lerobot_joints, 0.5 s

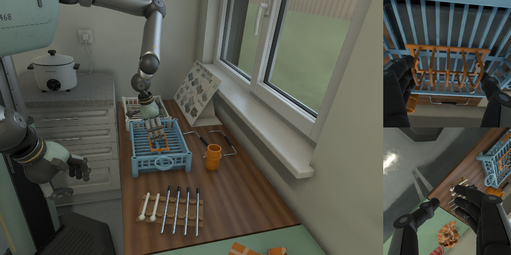R joints 64 71 -88 120 -50 -3 44, 421 -213 238, 10 46 -88, 1 89 47, 25, tips 0 -23 145, 23 21 146, 0 20 146, -23 21 146. L joints 78 50 -125 114 -51 -39 91, 410 293 118, 22 14 -97, -53 85 0, 111, tips 0 66 146, 23 -64 147, 0 -62 147, -23 -64 147. Torso joints 923. Base. Camera 825 -588 689, -24 84 -49, 95 31 8
{"right_j1.pos": 63.7, "right_j2.pos": 70.6, "right_j3.pos": -88.2, "right_j4.pos": 120.2, "right_j5.pos": -49.7, "right_j6.pos": -3.3, "right_j7.pos": 43.9, "right_grip.pos": 20, "right_thumb_x.pos": 0.0, "right_thumb_y.pos": -22.5, "right_thumb_z.pos": 145.2, "right_index_x.pos": 23.0, "right_index_y.pos": 21.0, "right_index_z.pos": 146.3, "right_middle_x.pos": 0.0, "right_middle_y.pos": 20.3, "right_middle_z.pos": 146.3, "right_ring_x.pos": -23.0, "right_ring_y.pos": 20.7, "right_ring_z.pos": 146.4, "left_j1.pos": 77.9, "left_j2.pos": 49.8, "left_j3.pos": -124.9, "left_j4.pos": 114.0, "left_j5.pos": -51.2, "left_j6.pos": -38.9, "left_j7.pos": 90.5, "left_grip.pos": 88, "left_thumb_x.pos": 0.0, "left_thumb_y.pos": 66.4, "left_thumb_z.pos": 145.6, "left_index_x.pos": 23.0, "left_index_y.pos": -63.7, "left_index_z.pos": 146.9, "left_middle_x.pos": 0.0, "left_middle_y.pos": -62.4, "left_middle_z.pos": 146.9, "left_ring_x.pos": -23.0, "left_ring_y.pos": -63.6, "left_ring_z.pos": 146.8, "t1.pos": 923.3, "forward.pos": 0.0, "left.pos": 0.0, "turn_left.pos": 0.0}

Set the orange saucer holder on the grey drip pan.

{"right_j1.pos": 63.6, "right_j2.pos": 70.6, "right_j3.pos": -88.2, "right_j4.pos": 120.2, "right_j5.pos": -49.6, "right_j6.pos": -3.4, "right_j7.pos": 43.8, "right_grip.pos": 21, "right_thumb_x.pos": 0.0, "right_thumb_y.pos": -23.7, "right_thumb_z.pos": 145.3, "right_index_x.pos": 23.0, "right_index_y.pos": 21.4, "right_index_z.pos": 146.3, "right_middle_x.pos": 0.0, "right_middle_y.pos": 20.6, "right_middle_z.pos": 146.4, "right_ring_x.pos": -23.0, "right_ring_y.pos": 21.0, "right_ring_z.pos": 146.5, "left_j1.pos": 76.0, "left_j2.pos": 48.8, "left_j3.pos": -125.1, "left_j4.pos": 111.5, "left_j5.pos": -49.0, "left_j6.pos": -38.9, "left_j7.pos": 88.5, "left_grip.pos": 76, "left_thumb_x.pos": 0.0, "left_thumb_y.pos": 47.4, "left_thumb_z.pos": 148.6, "left_index_x.pos": 23.0, "left_index_y.pos": -55.7, "left_index_z.pos": 147.9, "left_middle_x.pos": 0.0, "left_middle_y.pos": -52.2, "left_middle_z.pos": 148.8, "left_ring_x.pos": -23.0, "left_ring_y.pos": -52.9, "left_ring_z.pos": 148.8, "t1.pos": 923.3, "forward.pos": -0.1, "left.pos": 0.0, "turn_left.pos": 0.0}
